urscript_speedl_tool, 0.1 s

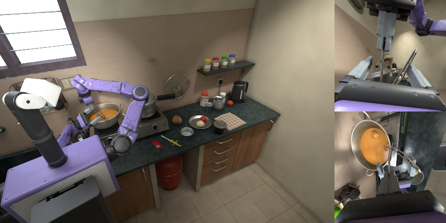R -526 533 893, -15 94 32, 57 34 -75, 4. L -508 583 902, 81 -40 43, 57 38 -73, 94. Base. Camera 974, -3 55 83, 100 5 0

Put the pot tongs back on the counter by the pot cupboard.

speedl(in_tool([0.000, 0.000, 0.000, 0.00, 0.00, 0.00]), a=5) # right
rq_move(255) # right
speedl(in_tool([-0.006, 0.022, -0.004, 0.00, 0.00, 0.00]), a=5) # left
rq_move(0) # left
set_base([0.000, 0.000, 0.00])
